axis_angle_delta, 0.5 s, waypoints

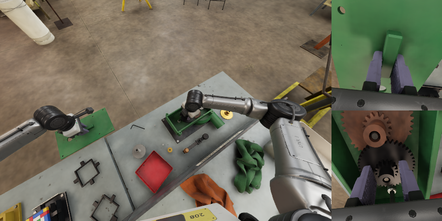R 461 -192 129, 0 0 -100, -92 -39 0, 38. L 447 381 194, 0 0 -100, -92 -38 0, 18. Base. Camera 220 -11 753, 42 -8 -90, -18 -98 0

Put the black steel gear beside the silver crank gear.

right position: 0.0 0.0 0.1; rotation: 0.50 -0.30 0.81 0.2; gripper: 0.1
left position: 0.0 0.1 0.2; rotation: 0.54 -0.13 0.83 0.1; gripper: 0.0
base: 0.0 0.0 0.0
